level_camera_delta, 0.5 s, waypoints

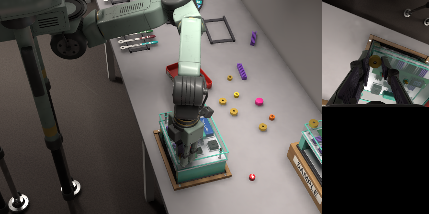R 66 1009 770, 0 100 0, -59 0 81, 23. Base. Camera 1135, 0 73 68, 100 0 0

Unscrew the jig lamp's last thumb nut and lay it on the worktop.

R501500500500467500491 B500500500
